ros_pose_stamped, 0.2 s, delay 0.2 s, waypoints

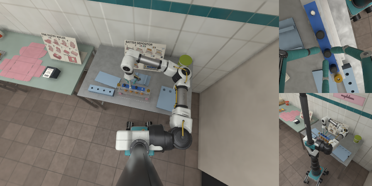R 451 69 237, 0 0 -100, -47 88 -1, 28, tips 0 -21 200, 17 10 199, -17 10 200. Base. Head 0 69. Camera 38 -2 1094, 36 0 -93, 0 -100 0
pose: {position: {x: 0.4508, y: 0.0687, z: 0.2372}, orientation: {x: -0.240, y: 0.971, z: -0.003, w: 0.002}}
gripper: {position: 0.0279}
thumb: {thumb_x: 0.0000, thumb_y: -0.0209, thumb_z: 0.1995}
index: {index_x: 0.0171, index_y: 0.0102, index_z: 0.1994}
middle: {middle_x: -0.0175, middle_y: 0.0103, middle_z: 0.1998}
base: {forward: 0.0000, left: 0.0000, turn_left: 0.000}
head: {pan: 0.000, tilt: 1.198}

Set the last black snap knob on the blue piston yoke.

pose: {position: {x: 0.4399, y: 0.0087, z: 0.2382}, orientation: {x: -0.239, y: 0.971, z: 0.002, w: -0.002}}
gripper: {position: 0.0350}
thumb: {thumb_x: 0.0000, thumb_y: -0.0240, thumb_z: 0.1996}
index: {index_x: 0.0207, index_y: 0.0120, index_z: 0.2000}
middle: {middle_x: -0.0206, middle_y: 0.0121, middle_z: 0.1998}
base: {forward: -0.0001, left: -0.0004, turn_left: 0.001}
